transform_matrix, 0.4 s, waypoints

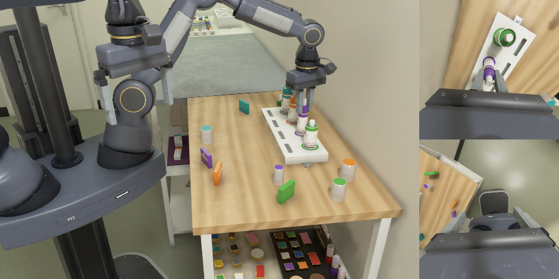R 373 56 309, 0 0 -100, 0 -100 0, 110. L 331 619 115, 0 0 -100, -27 -96 0, 23. Base. Camera 925 -224 564, -69 54 -48, 64 76 -5
right matrix: 1.000 0.000 -0.002 0.373 0.000 -1.000 -0.002 0.056 -0.002 0.002 -1.000 0.309; gripper: 0.110
left matrix: 0.964 -0.267 0.003 0.331 -0.267 -0.964 -0.002 0.619 0.003 0.001 -1.000 0.115; gripper: 0.023
base: 0.000 0.000 0.000

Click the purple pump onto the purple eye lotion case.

right matrix: 1.000 0.000 -0.001 0.373 0.000 -1.000 -0.001 0.056 -0.001 0.001 -1.000 0.309
left matrix: 0.964 -0.267 0.004 0.330 -0.267 -0.964 -0.005 0.618 0.005 0.004 -1.000 0.112; gripper: 0.037
